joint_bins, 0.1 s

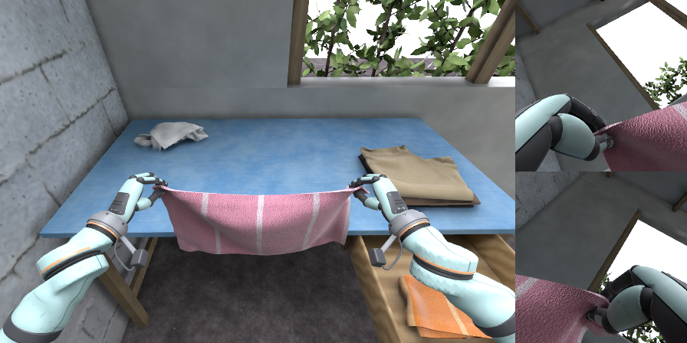R joints 18 51 -19 124 -6 -35 84, 542 -210 1015, 77 35 -54, 57 0 82, 0, tips 14 35 103, 17 42 104, 3 39 106. L joints 14 33 -7 124 18 -35 46, 540 208 1014, 77 -34 -54, -57 0 -82, 0, tips 14 -37 103, 19 -48 106, 5 -44 104. Torso joints 241. Base. Head 0 32. Camera 150 0 1377, 78 0 -63, 0 -100 0

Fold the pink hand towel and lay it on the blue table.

131 125 126 121 126 131 127 0 128 128 128 128 128 128 128 128 128 131 127 126 120 126 133 126 0 128 128 128 128 128 128 128 128 128 128 128 128 128 128 128
